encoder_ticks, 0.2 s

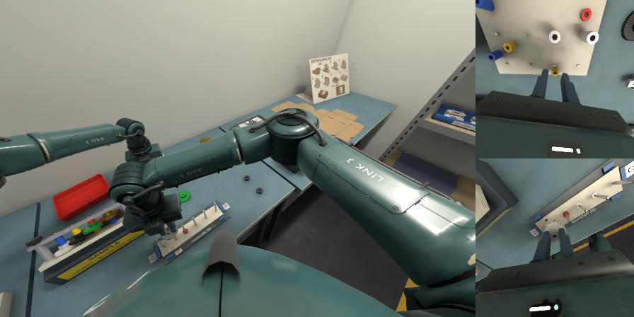R joints 87 -17 -102 84 -92 79 -92, 300 173 99, 0 0 -100, 24 -97 0, 18. L joints 85 41 -106 69 -87 71 -128, 553 300 51, 0 1 -100, 39 -92 -1, 26. Torso joints 430. Base. Camera 111 -6 541, 71 -5 -70, -7 -100 0
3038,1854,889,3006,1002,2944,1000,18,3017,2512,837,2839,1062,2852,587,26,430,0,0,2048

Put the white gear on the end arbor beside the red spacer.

3032,1853,882,3001,998,2938,977,0,3017,2512,837,2839,1062,2852,587,26,430,0,0,2048
